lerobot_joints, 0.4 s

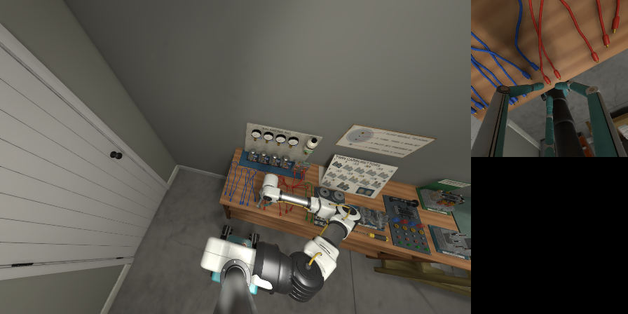R joints 62 43 -93 129 70 -87 -123, 348 -94 82, -17 0 -99, -85 -50 15, 27, tips 0 -20 200, 17 10 200, -17 10 200. Torso joints 535. Base. Camera 40 9 1184, 49 13 -86, 25 -97 0
{"j1.pos": 62.0, "j2.pos": 42.6, "j3.pos": -93.0, "j4.pos": 128.9, "j5.pos": 69.7, "j6.pos": -87.0, "j7.pos": -122.6, "grip.pos": 16, "thumb_x.pos": 0.0, "thumb_y.pos": -20.3, "thumb_z.pos": 199.8, "index_x.pos": 17.3, "index_y.pos": 10.1, "index_z.pos": 199.6, "middle_x.pos": -17.3, "middle_y.pos": 9.8, "middle_z.pos": 199.7, "t1.pos": 535.4, "forward.pos": 0.0, "left.pos": 0.0, "turn_left.pos": 0.0}

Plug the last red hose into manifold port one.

{"j1.pos": 56.8, "j2.pos": 41.7, "j3.pos": -98.4, "j4.pos": 129.3, "j5.pos": 54.9, "j6.pos": -83.6, "j7.pos": -120.7, "grip.pos": 17, "thumb_x.pos": 0.0, "thumb_y.pos": -21.9, "thumb_z.pos": 199.7, "index_x.pos": 18.7, "index_y.pos": 11.1, "index_z.pos": 199.6, "middle_x.pos": -19.2, "middle_y.pos": 10.4, "middle_z.pos": 199.6, "t1.pos": 535.3, "forward.pos": 0.0, "left.pos": 0.0, "turn_left.pos": 0.0}
